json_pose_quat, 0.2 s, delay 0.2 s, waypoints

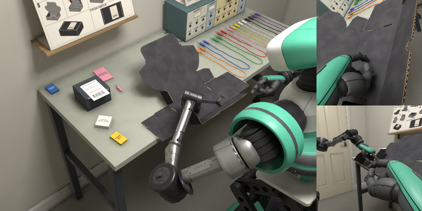R 276 -210 888, -21 79 -58, 68 54 49, 0, tips 33 77 95, 29 109 121, 5 40 64, -10 37 59, -22 37 55. L 428 50 858, 4 0 -100, -64 77 -2, 0, tips 33 -78 94, 29 -113 119, 5 -40 64, -10 -37 58, -21 -37 55. Base. Camera -211 848 1862, 53 -50 -68, -69 -73 0
{"right": {"position": [0.276, -0.210, 0.888], "rotation": [0.255, -0.290, -0.840, -0.381], "gripper": 0.000, "thumb": [0.033, 0.077, 0.095], "index": [0.029, 0.109, 0.121], "middle": [0.005, 0.040, 0.064], "ring": [-0.010, 0.037, 0.059], "little": [-0.022, 0.037, 0.055]}, "left": {"position": [0.428, 0.050, 0.858], "rotation": [0.018, -0.338, 0.941, -0.004], "gripper": 0.000, "thumb": [0.033, -0.078, 0.094], "index": [0.029, -0.113, 0.119], "middle": [0.005, -0.040, 0.064], "ring": [-0.010, -0.037, 0.058], "little": [-0.021, -0.037, 0.055]}, "base": [0.000, 0.000, 0.000]}

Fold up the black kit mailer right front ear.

{"right": {"position": [0.261, -0.210, 0.833], "rotation": [0.270, -0.361, -0.810, -0.375], "thumb": [0.033, 0.078, 0.095], "ring": [-0.010, 0.037, 0.058]}, "left": {"position": [0.427, 0.051, 0.847], "rotation": [0.007, -0.335, 0.942, 0.021], "thumb": [0.033, -0.078, 0.095], "index": [0.030, -0.103, 0.123], "ring": [-0.010, -0.038, 0.059], "little": [-0.022, -0.037, 0.055]}, "base": [0.000, 0.000, -0.001]}
